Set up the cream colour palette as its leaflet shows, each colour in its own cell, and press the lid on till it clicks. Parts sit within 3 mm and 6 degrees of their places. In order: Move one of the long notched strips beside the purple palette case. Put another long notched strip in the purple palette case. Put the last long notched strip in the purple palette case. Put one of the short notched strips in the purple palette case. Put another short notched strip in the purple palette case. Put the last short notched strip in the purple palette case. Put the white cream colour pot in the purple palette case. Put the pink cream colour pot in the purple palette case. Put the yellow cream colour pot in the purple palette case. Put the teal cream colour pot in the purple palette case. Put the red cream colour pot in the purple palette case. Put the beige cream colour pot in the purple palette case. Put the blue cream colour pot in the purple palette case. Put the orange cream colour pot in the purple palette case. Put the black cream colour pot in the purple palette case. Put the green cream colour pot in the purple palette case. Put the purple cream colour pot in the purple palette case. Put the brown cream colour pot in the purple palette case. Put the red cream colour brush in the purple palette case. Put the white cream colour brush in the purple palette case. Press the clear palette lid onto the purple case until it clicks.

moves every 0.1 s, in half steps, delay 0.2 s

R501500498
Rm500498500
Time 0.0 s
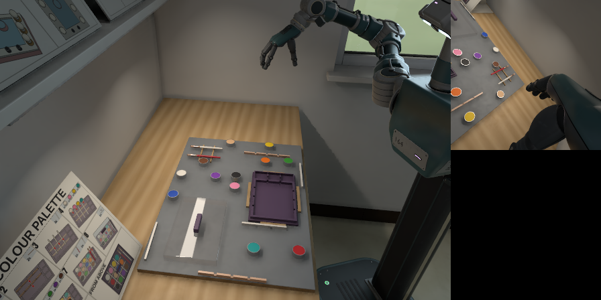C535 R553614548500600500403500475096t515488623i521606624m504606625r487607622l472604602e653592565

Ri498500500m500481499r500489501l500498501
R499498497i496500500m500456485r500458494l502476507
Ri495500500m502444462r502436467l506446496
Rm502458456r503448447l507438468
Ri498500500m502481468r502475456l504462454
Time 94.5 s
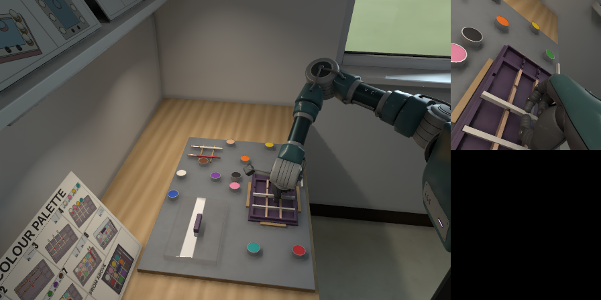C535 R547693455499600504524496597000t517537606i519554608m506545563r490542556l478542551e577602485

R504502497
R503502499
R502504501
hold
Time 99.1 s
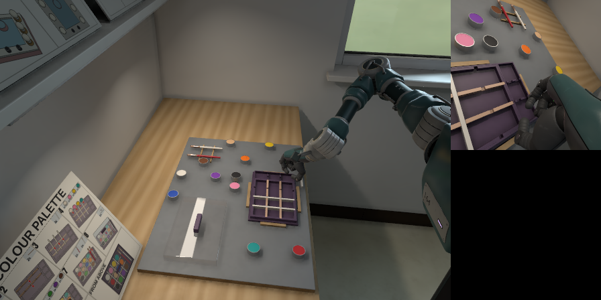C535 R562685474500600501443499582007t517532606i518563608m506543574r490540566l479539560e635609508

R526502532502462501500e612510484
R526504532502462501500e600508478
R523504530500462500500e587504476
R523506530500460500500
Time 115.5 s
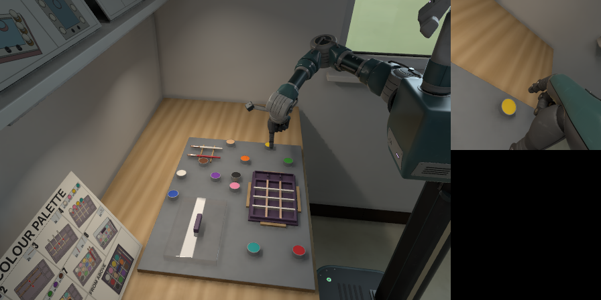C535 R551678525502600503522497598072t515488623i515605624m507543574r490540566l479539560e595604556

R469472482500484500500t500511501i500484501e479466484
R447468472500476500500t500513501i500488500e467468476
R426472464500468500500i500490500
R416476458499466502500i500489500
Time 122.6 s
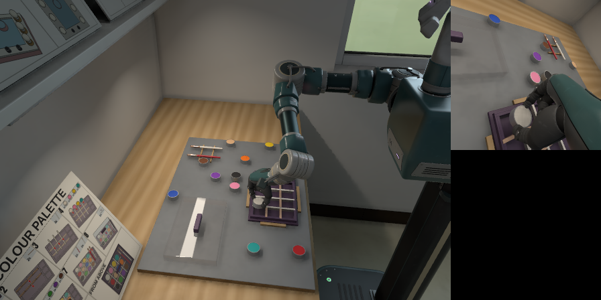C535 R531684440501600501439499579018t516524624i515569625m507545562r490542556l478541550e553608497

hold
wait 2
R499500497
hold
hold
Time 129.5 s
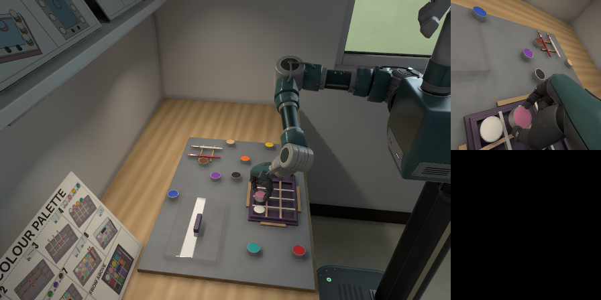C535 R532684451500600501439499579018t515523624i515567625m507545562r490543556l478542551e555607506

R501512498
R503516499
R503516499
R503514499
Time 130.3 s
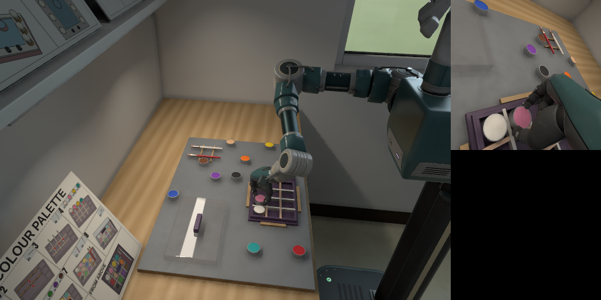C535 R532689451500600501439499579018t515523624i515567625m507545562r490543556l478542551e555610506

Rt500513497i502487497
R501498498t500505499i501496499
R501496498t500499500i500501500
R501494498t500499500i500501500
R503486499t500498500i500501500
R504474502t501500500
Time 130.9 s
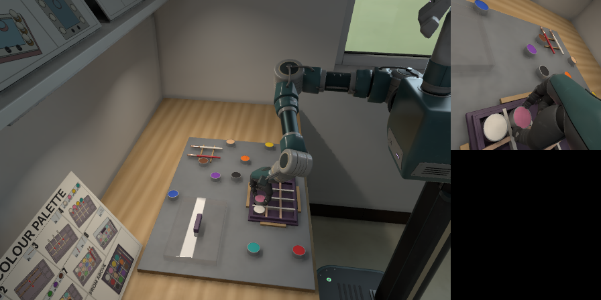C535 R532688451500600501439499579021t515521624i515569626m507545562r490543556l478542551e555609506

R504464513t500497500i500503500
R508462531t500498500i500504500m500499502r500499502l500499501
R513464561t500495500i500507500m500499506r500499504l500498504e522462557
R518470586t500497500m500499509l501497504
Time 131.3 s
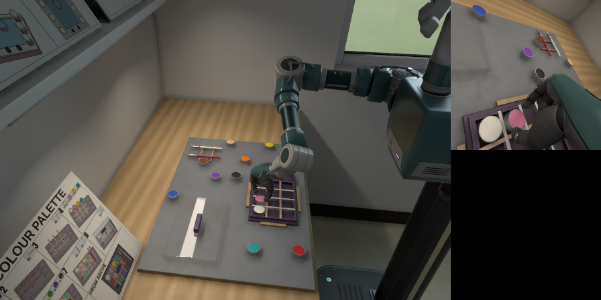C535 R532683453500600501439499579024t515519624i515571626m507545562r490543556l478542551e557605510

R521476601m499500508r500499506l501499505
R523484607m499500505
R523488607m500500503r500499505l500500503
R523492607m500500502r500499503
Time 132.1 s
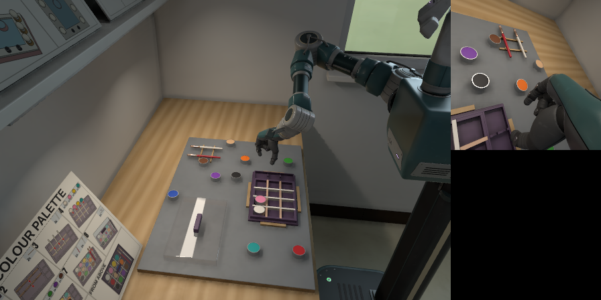C535 R541676494500600501439500579030t515516624i515577626m506543574r490540565l478539559e584597548

R521508606
R520512603e613524555
R519520598502500501500e611538547
R516526585
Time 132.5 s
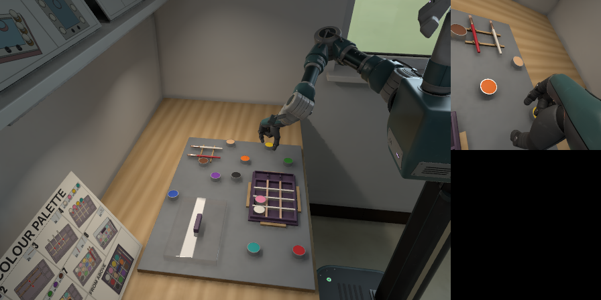C535 R545677517501600501439500579029t515516624i515577626m506543574r490540566l478539559e607599562

R511528556
R506524528
R503514508
hold
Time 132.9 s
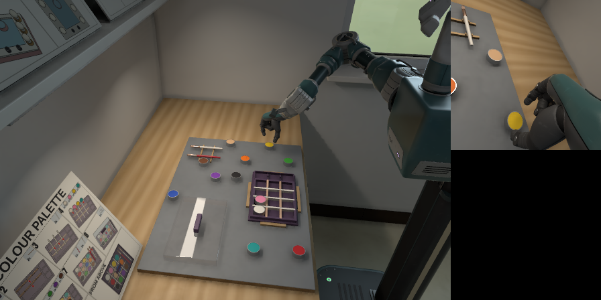C535 R549683533501600501439500579029t515517624i515577626m506543574r490540566l478539559e619604566

hold
hold
R501498498
R501500498
R503508499
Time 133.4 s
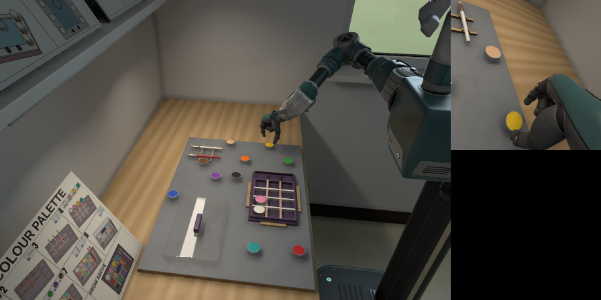C535 R549684533501600501439499579029t515517624i515577626m506543574r490540566l478539559e619604566

R503516499
R503524499e499518502
R504528497t500503500i501497500
R504526497t500505500i501494500
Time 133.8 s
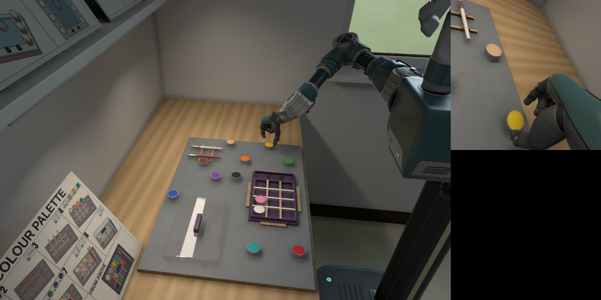C535 R549687534501600501439499579029t515517624i515577626m506543574r490540566l478539559e619606566

R501516498i500495500
R501508498t500504500i500495500
Rt500504500i500495500
Rt500504500i500494500
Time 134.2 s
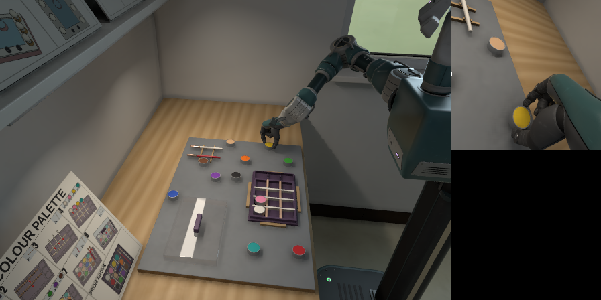C535 R549691534501600501439499579022t515521624i515572626m506543574r490540566l478539559e618607566

Rt499500500i500498500
Rt500506499i500493498m500500499r500500499
Rt501513497i502486496m500500497r500500497l501500497
Rt502518495i502483495
Rm500500497r500500497
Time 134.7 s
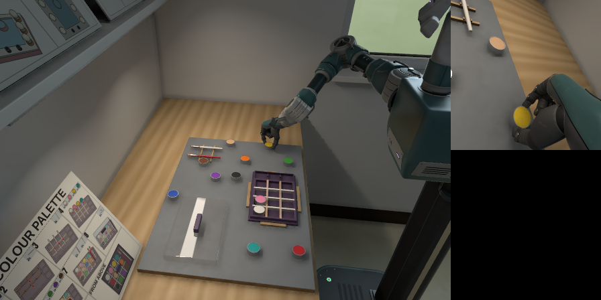C535 R549691534501600501439499579019t515522624i515569625m506543573r490540565l478539559e618607566

R501496498t501518496i502483496m500500497r500500497l501501498
R501486498m500500497l501501498
R502474496m500500497r500500497l500500498
R500464487t501517496i502483495m500500497r500500497l500500498
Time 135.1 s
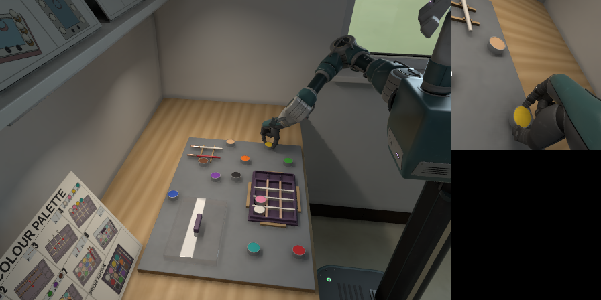C535 R549691534501600501439499579018t516524624i515569626m506543569r490540561l479540555e618607566

R498460470
R490462438m500500497r500501498l500501498
R483468412
R479478394
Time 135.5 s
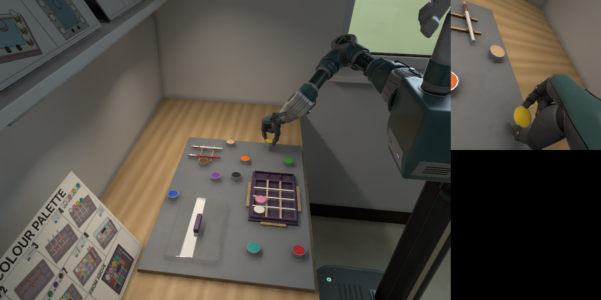C535 R548683528500600501439499579018t516524624i515569625m506543566r490540558l479540553e615605565

R479484390m500501498r499501499l500501499e387486448
R480488388e388494437
R480492388e396502432
R480498388r500501499l500500499e400506420
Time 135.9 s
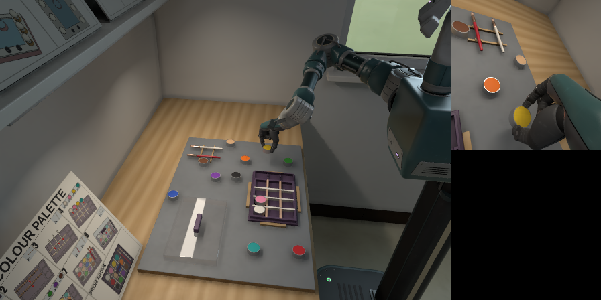C535 R543679505500600502439499579018t516524624i515569625m506544563r490541557l478542552e591603554

R480498388
R480502388
R481508390
R480512397498500499500
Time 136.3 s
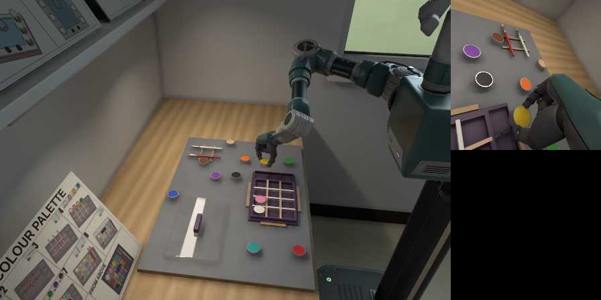C535 R538679482500600502439499579018t516524624i515569625m506544563r490542556l478542551e571605537

R483516408
R489518435e464490431
R494518463e478486457
R498510486e491494482
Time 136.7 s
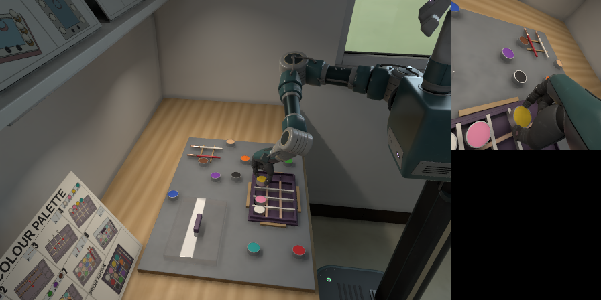C535 R534683463501600501439499579018t516524624i515569625m506544563r490542556l478542551e560608519

hold
R501498498
hold
hold
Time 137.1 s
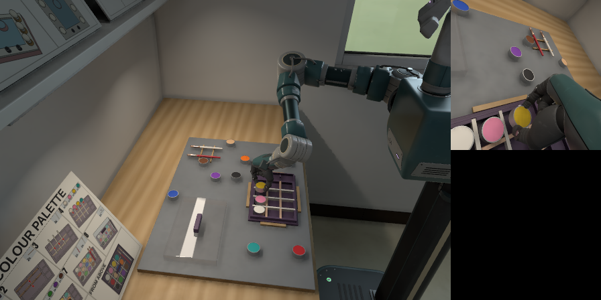C535 R533684462500600501439499579018t516524624i515569625m506544563r490542556l478542551e559607517

R502506496
R504512497501500503500
R503516499
R503516499
R501514498
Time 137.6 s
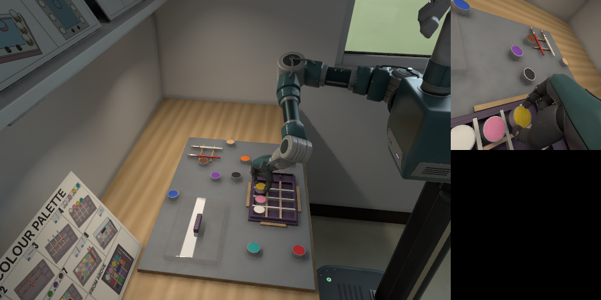C535 R534686462499600501439499579018t516524624i515569625m506544563r490542556l478542551e559608516

R502512496
hold
hold
hold
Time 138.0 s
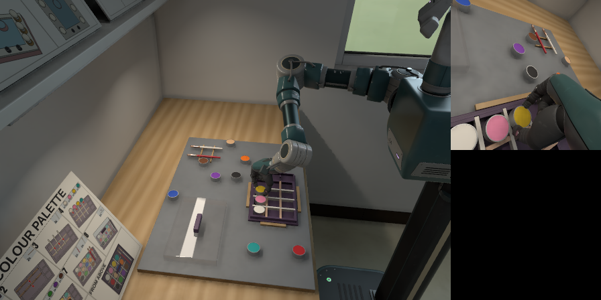C535 R534689462499600501439498579018t516524624i515569625m506544563r490542556l478542551e559610516

Rt500509498i501491498
R501498498t500501500i500500501
R501496498t500499500i500501500
R501494498t500498500i500501500
R503486499t500498500i500501499
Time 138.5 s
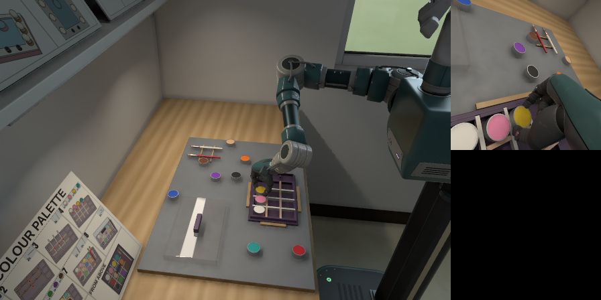C535 R534688462499600501439498579020t515523624i515570626m506544563r490542556l478542551e559610516

R502476496t500501500i500499500
R500468487500496500500t500496500i500505500m500500501
R498464470501492498500t500498500i500503500m500499505r500498503l500499501
R491466439501484498500t500495500i500506500m500500506r500498506l501498505
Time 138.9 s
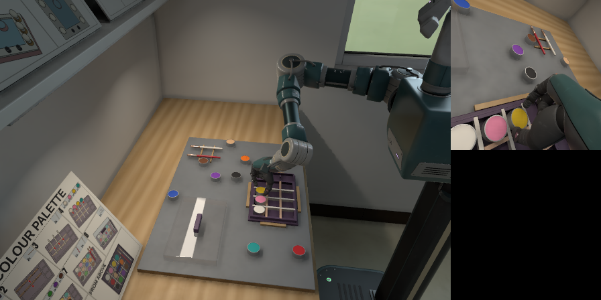C535 R533685461499600501439498579021t515521624i515571626m506544563r490542556l478542551e559607516

R486472414500478500500m500500506r500499505l501498504
R485482400500474500500m500500506r500500503l501498504
R483488394500474500500m500499505r500500502l500499505
R484494392500474500500r500500502
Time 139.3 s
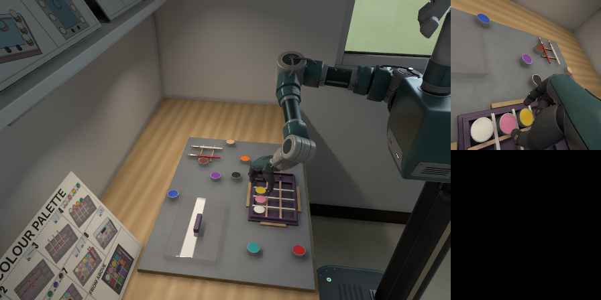C535 R531679448500600501429499571029t515517624i515577626m506544569r490540561l479539555e555604505

R485498391500474500500m500500502r500500502
R485504391500474500500r500500502e492524421
R482508391499474502500r500500502
R483516403499474502500r500500502e503574443
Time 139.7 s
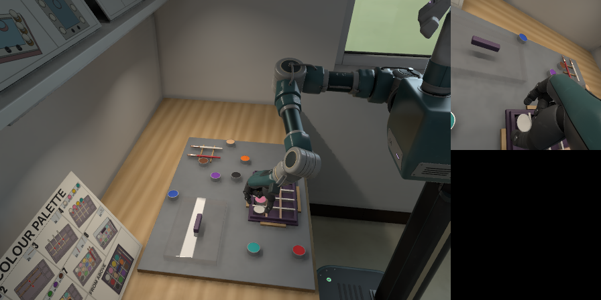C535 R527678426500600502417499556029t515516624i515577626m506543574r490540564l478539559e552606487

R486520416499476502500e507584456
R492526446498484499500e509568471
R497522471499490502500e507538483
R500514491e504522497
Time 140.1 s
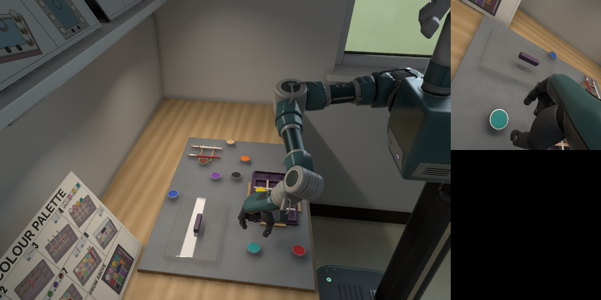C535 R523681406501600502409500541029t515516624i515577626m506543574r490540566l478539559e553619476

hold
hold
hold
hold
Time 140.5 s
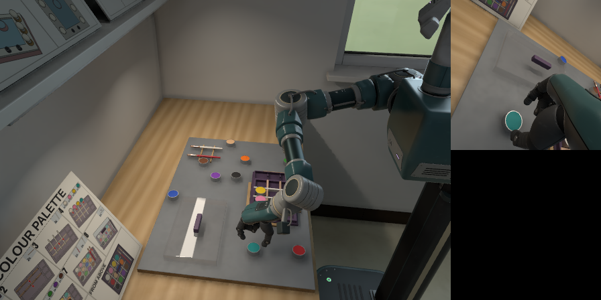C535 R523684404500600502408499538029t515516624i515577626m506543574r490540566l478539559e554621475

hold
R502500501
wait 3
R502510501
R502520501e505526507
R502528501e509544505
R500528500t500503500i500496500e512550504
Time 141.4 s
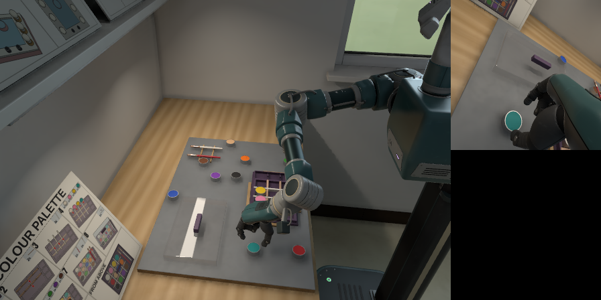C535 R523685405500600502408499538029t515516624i515577626m506543574r490540566l478539559e554623476

R500526500t500505500i500494500e511540501
R501518498i500494500e509530500
R503508499t499505500i500494500
Rt500504500i500494500
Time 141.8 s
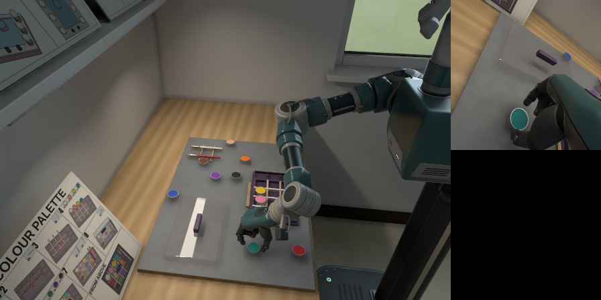C535 R523691405500600502408499538024t515519624i515573626m506543574r490540566l478539559e556632476

Rt500504500i500493500
R500500500t500503499i500495499e504514505
Rt501510498i502490497m500500498r500500498l501501498
Rt501517496i502484495m500500497r500500497
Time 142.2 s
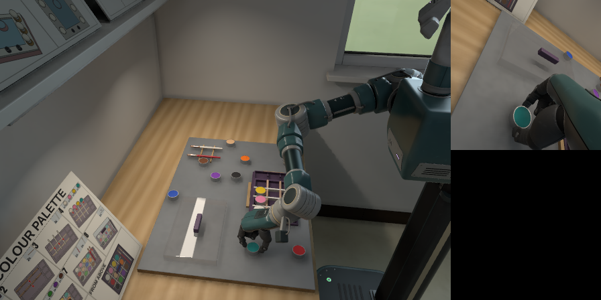C535 R523692405500600502408499538020t515522625i515569626m506543574r490540566l478539559e557633476

Rt501518496i502483495m500500497l501501497
Rt502519495i502483495m500500497r500500497
R503496499m500500497r500500497l501500498
R503488499m500500497l500500498
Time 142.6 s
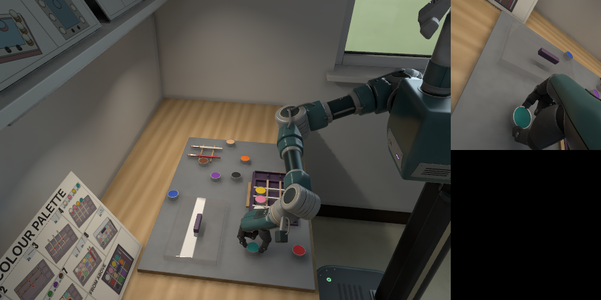C535 R523692405500600502408499538018t515523624i515568625m506544571r490540563l479540557e557634476

R502476501t502517496m500500497r500500497l500500498
R503466511500502500500
R507462526500506500500t501517496m500500497r500501497l500501498
R511464553500514500500
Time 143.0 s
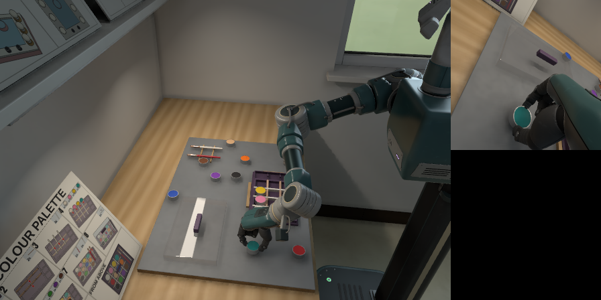C535 R523689405500600502408499539018t515523624i515568625m507544567r490540560l479540554e556632477

R513470579500518500500t501518496m500500497r500501498l500501498e495482565
R517478597500520500500e492458579
R519482605500522500500e492434579
R521488606500522500500m500501499r499501499l500501499e497422580
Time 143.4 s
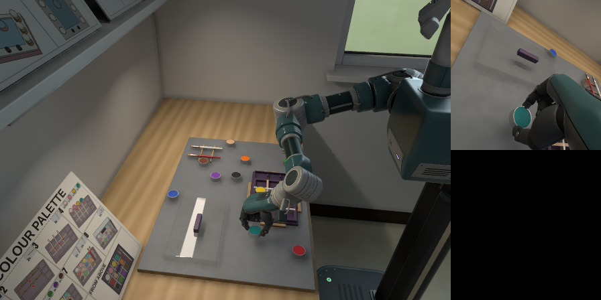C535 R525682417500600501412499548018t515523624i515568625m507544564r490541557l478541552e555627489

R520494608501522498500e506434580
R520498608501522498500e514448577
R519500607501522498500e521460581
R519502607501522498500e528476580
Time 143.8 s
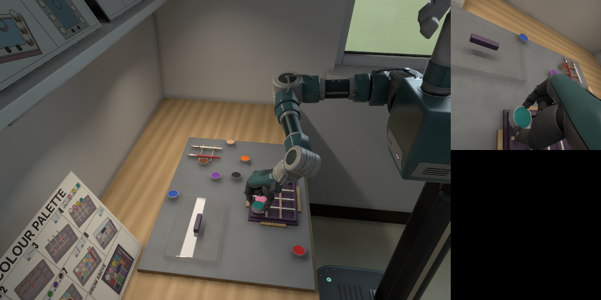C535 R529680440499600501421499561018t515523624i515568625m507545563r490542556l478542551e556613506

R518506604501524498500e533488583
R518512595501522498500e535498575
R515516583500520500500e535504563
R511516557502516501500e525510543
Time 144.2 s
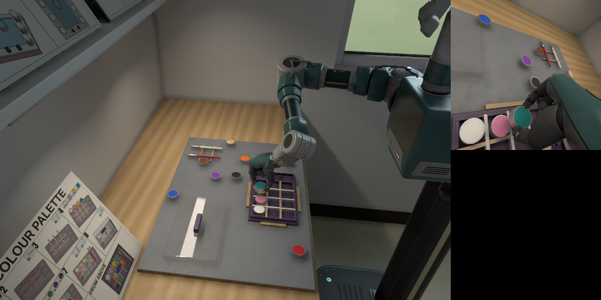C535 R533681462500600501432499573018t515523624i515568625m507545563r490542556l478542551e562610523

R507516531503510499500
R503512511
R501502503500502500500
R501498498
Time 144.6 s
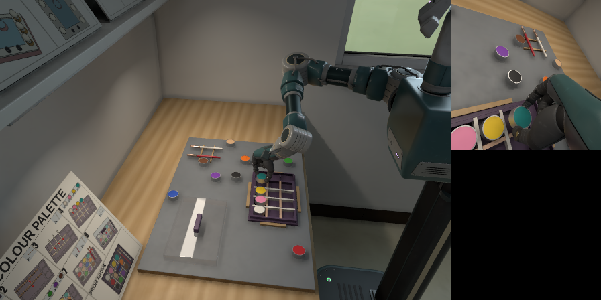C535 R535684473500600501439499579018t515523624i515568625m507545563r490542556l478542551e566612529

hold
hold
hold
hold
R500498496
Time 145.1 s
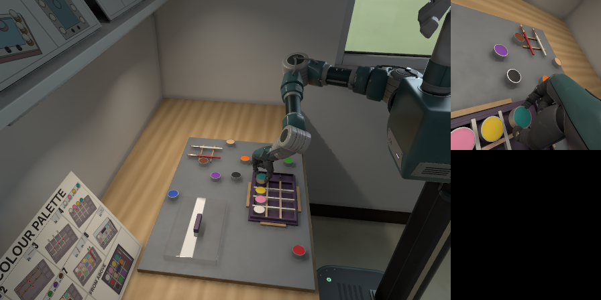C535 R535684473500600501439499579018t515523624i515568625m507545563r490542556l478542551e566612529

hold
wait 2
R503506499
R504514497501500498500
R502518496
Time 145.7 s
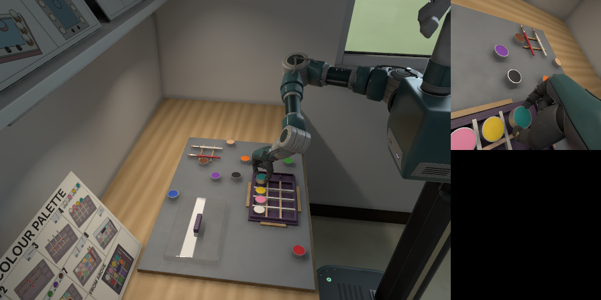C535 R535684473500600501439499579018t515523624i515568625m507545563r490542556l478542551e566612529

R502516496
R501514498
R501512498
R501506498
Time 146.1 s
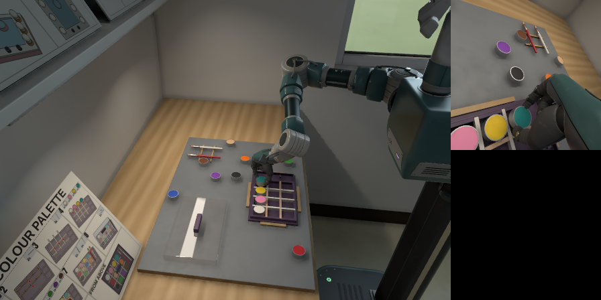C535 R535688473501600501439500579018t515523624i515568625m507545563r490542556l478542551e566614528

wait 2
Rt501509498i501492498
R503498499t500501500i500500501
R501496498t500499500i500501500
R501494498t500498500i500501500
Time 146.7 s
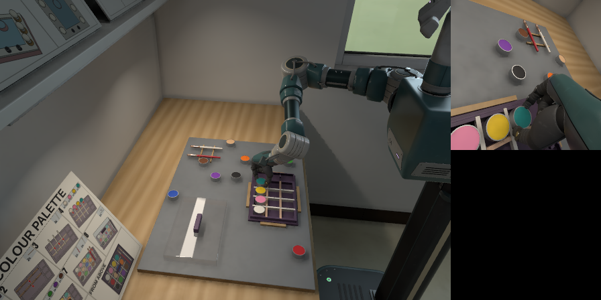C535 R535689473501600501439500579019t515522624i515568625m507545563r490542556l478542551e566614528

R501486498t500498500i500501499
R503474495t500501500i500499500
R507464483500496500500t500496500i500505500m500500501r500500501l500500501
R511462465500490500500t500498500i500504500m500499505r500500502l501498503e486466479
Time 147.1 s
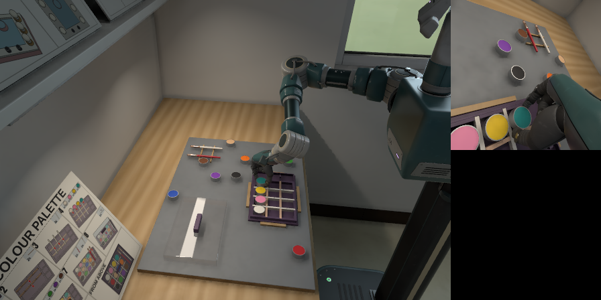C535 R535687473501600501439500579022t515520624i515570625m507545563r490542556l478542551e566613528

R520466436500484500500t500496500i500507500m500498507r500498506l501497504
R529472411500480500500m500499507r500500504l500499504
R534480396500480500500m500500506r500499503l500500503
R533486393500480500500r500500502l500500503
